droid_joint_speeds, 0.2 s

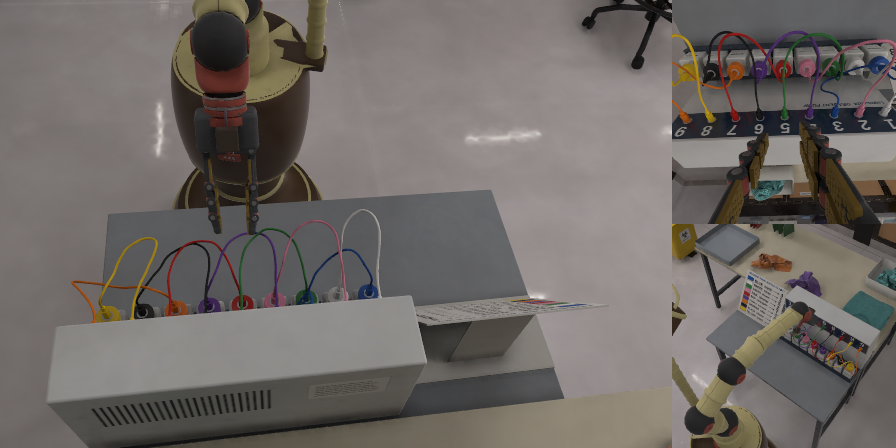R joints -11 -21 71 49 2 51 -4, 691 135 1086, 50 12 -86, -24 97 -1, 40. Torso joints 93. Base. Camera 1243 291 1904, -57 1 -82, -10 99 8

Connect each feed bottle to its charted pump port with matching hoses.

[0.02, -0.45, 0.18, 0.29, 0.06, -0.30, -0.05, 0.70, 0.000, 0.000, 0.000, 0.00]
